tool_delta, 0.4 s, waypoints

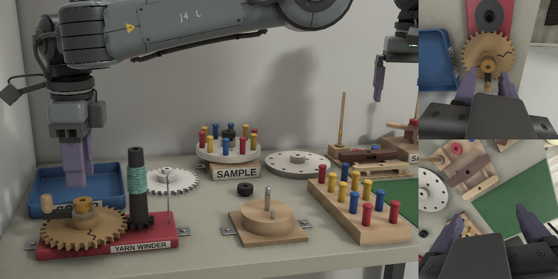R 409 204 927, 0 100 0, 98 0 -18, 94. L -204 268 657, 0 100 0, 2 0 -100, 40. Base. Camera 388, 0 31 95, 100 0 0

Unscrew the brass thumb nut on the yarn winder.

R500500500 L500500548500499526500 B500500500
